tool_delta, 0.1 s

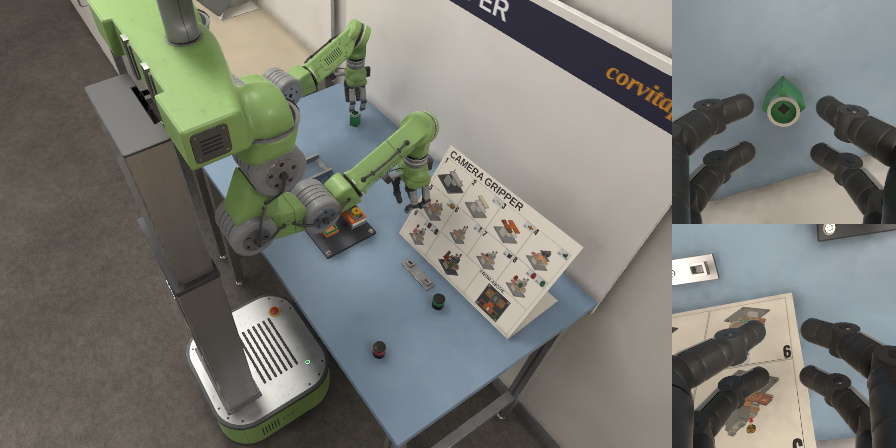R 187 1031 942, 0 100 0, -45 0 89, 22, tips 18 -19 147, 18 19 146, -18 19 146, -18 -19 146. L 51 1082 1448, 0 100 0, -18 0 98, 40, tips 19 28 146, 18 -28 147, -18 -28 146, -18 28 146. Base. Camera 1174, -1 77 64, 100 1 0

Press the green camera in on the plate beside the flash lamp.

R500500500500500500501i500501501m500501500r500499500 L500500501500500500501t500500500i500500499m500500500r500500500 B500500500
